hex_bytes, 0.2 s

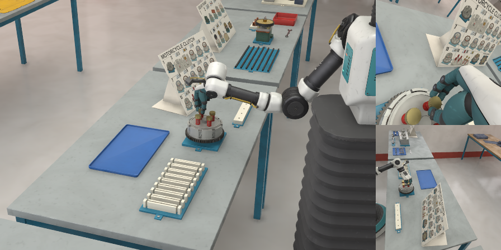R 62 925 1892, -1 100 0, -33 0 94, 16, tips 15 29 124, 25 59 126, 6 62 126, -10 41 57, -21 41 52. Base. Camera 1054, 0 47 88, 100 -1 0

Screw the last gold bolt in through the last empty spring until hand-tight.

80180880180980FD1FFC2800800800800800800800800800800800800800800800800800800
